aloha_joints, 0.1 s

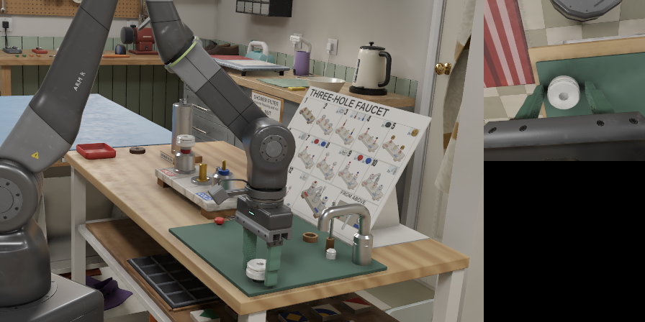R joints 46 34 100 0 46 -18, 307 -353 26, 0 0 -100, 46 89 0, 63. Torso joints 391. Base. Camera -631 -896 495, 82 52 -25, 55 -84 6
[0.805, 0.596, 1.741, -0.003, 0.806, -0.323, 0.57, 0.391, 0.000, 0.000, 0.000]

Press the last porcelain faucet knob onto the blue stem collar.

[0.805, 0.595, 1.739, -0.002, 0.810, -0.323, 0.05, 0.391, 0.000, 0.000, 0.000]
